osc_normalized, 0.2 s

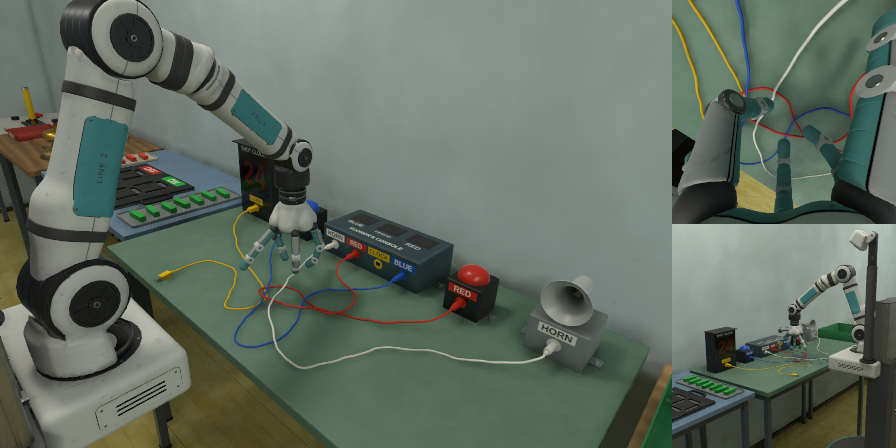R 512 52 83, 0 0 -100, 0 -100 0, 50, tips 0 -33 146, 113 -36 129, 19 27 146, -20 27 146, -113 -37 129. Base. Camera -67 -647 582, 65 64 -41, 70 -71 2

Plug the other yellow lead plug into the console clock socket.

[-0.045, 0.074, 0.005, 0.009, 0.008, 0.342, 0.36, 0.000, 0.000, 0.000, 0.000, 0.000, 0.000, 0.000, 0.000, 0.000, 0.000, 0.000, 0.000, 0.000, 0.000, 0.000, 0.000, 0.000, 0.000]
